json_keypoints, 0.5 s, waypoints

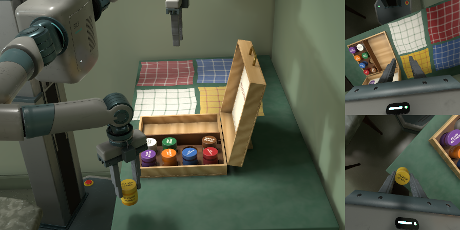R 431 -502 905, 0 0 -100, 67 75 0, 48. L 448 89 1108, 0 -1 -100, -5 100 -1, 47. Base. Camera 829 -1424 1751, -23 82 -52, 97 23 -5
{"right": {"points": [430.4, -502.5, 1025.2, 408.0, -527.2, 905.1, 453.0, -476.9, 905.3]}, "left": {"points": [447.7, 89.7, 1228.5, 446.4, 122.4, 1108.3, 449.4, 55.7, 1108.6]}, "base": [0.0, 0.0, 0.000]}

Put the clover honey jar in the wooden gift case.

{"right": {"points": [491.1, -330.3, 1047.6, 470.7, -352.7, 927.6, 511.2, -307.3, 927.6]}, "left": {"points": [448.5, 89.8, 1228.1, 447.1, 122.4, 1107.9, 450.2, 55.7, 1108.3]}, "base": [0.0, 0.1, 0.000]}
